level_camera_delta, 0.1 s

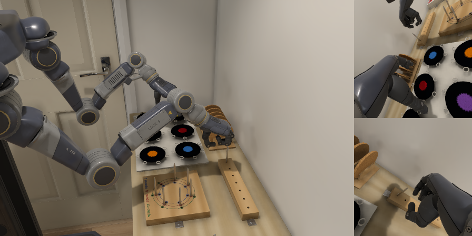R 128 589 810, 9 100 1, 98 -9 15, 9, tips 17 30 106, 18 63 108, 7 44 74, -10 40 66, -21 39 59. L -47 574 1044, 19 98 2, -79 14 59, 96, tips 15 12 123, 23 -106 124, 6 -106 125, -10 -40 66, -21 -39 60. Base. Camera 704, -1 50 86, 100 3 0

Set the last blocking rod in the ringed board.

R527507513500500499501t500500500i500500500m500500500r500500499l500500500 Lt500500500i500500500r500500500l500500500 B500500500
